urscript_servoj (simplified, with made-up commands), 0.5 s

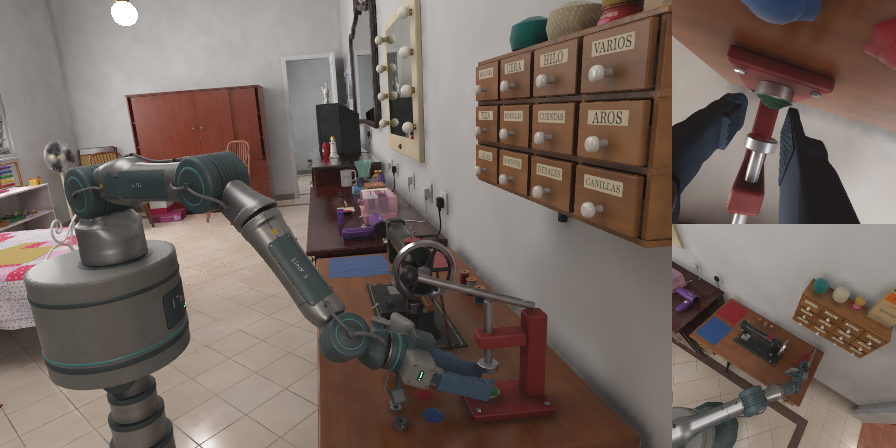R joints 37 80 59 -64 -40 39, 806 -404 811, 92 3 -39, -4 100 0, 38. Torso joints 213. Camera 563 -1090 1278, 2 97 -25, 100 -5 -8
servoj([0.6455, 1.3984, 1.0303, -1.1100, -0.7012, 0.6834])
rq_move(147)
set_torso([0.213])

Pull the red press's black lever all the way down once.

servoj([0.7118, 1.1227, 1.4313, -1.1560, -0.7038, 0.6119])
rq_move(122)
